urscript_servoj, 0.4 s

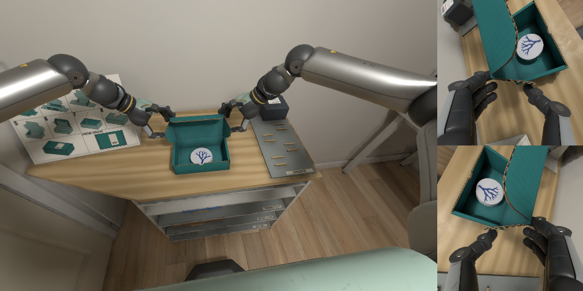R joints 92 47 -91 96 -56 12 117, 618 -119 154, 20 54 -82, 85 32 42, 45, tips 0 -32 145, 23 30 147, 0 31 146, -23 31 147. L joints 94 45 -94 92 -56 17 113, 625 116 156, 16 -55 -82, -83 38 -42, 44, tips 0 32 145, 23 -30 146, 0 -30 146, -23 -31 146. Torso joints 727. Base. Head -8 50. Camera 132 -11 609, 63 -9 -77, -14 -99 0
servoj([1.6030, 0.8225, -1.5896, 1.6816, -0.9831, 0.2147, 2.0352]) # right
rq_move(164) # right
set_thumb([0.000, -0.032, 0.145]) # right
set_index([0.023, 0.030, 0.147]) # right
set_middle([0.000, 0.031, 0.146]) # right
set_ring([-0.023, 0.031, 0.147]) # right
servoj([1.6431, 0.7796, -1.6442, 1.6044, -0.9756, 0.3041, 1.9658]) # left
rq_move(165) # left
set_thumb([0.000, 0.032, 0.145]) # left
set_index([0.023, -0.030, 0.146]) # left
set_middle([0.000, -0.030, 0.146]) # left
set_ring([-0.023, -0.031, 0.146]) # left
set_torso([0.727])
set_base([0.000, 0.000, 0.0000])
set_head([-0.1412, 0.8715])

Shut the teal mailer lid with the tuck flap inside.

servoj([1.5770, 0.8260, -1.5747, 1.7553, -0.9538, 0.1588, 2.0778]) # right
rq_move(163) # right
set_thumb([0.000, -0.033, 0.145]) # right
servoj([1.6195, 0.7910, -1.6271, 1.6865, -0.9454, 0.2435, 2.0021]) # left
set_thumb([0.000, 0.033, 0.145]) # left
set_index([0.023, -0.030, 0.147]) # left
set_middle([0.000, -0.030, 0.147]) # left
set_base([0.000, 0.000, 0.0001])
set_head([-0.1397, 0.8713])
